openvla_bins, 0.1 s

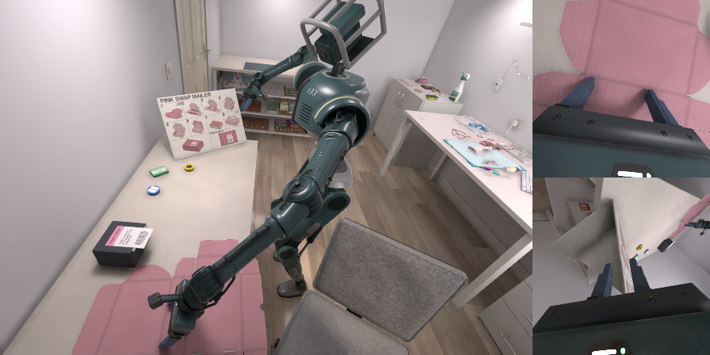R -130 -391 1420, -44 88 -18, 55 11 -83, 30. L -252 376 646, -58 67 45, -10 -61 78, 89. Base. Camera 1551, 10 -79 -61

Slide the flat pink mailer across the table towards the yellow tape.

128 128 128 128 128 128 69 139 128 129 128 127 127 208 128 128 128
